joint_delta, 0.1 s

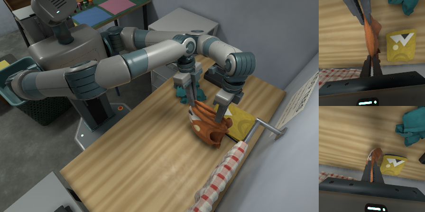R joints 118 -17 -98 65 -81 84 -103, 615 245 993, 37 -1 -93, -7 100 -4, 8. L joints 99 32 -72 68 89 -105 42, 744 255 995, 11 -10 -99, -7 99 -11, 8. Torso joints 538. Base. Camera 835 -176 1608, -41 40 -82, 70 71 0

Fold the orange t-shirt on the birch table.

R501504500505500499502501 L501498500501500500502498 B503548499
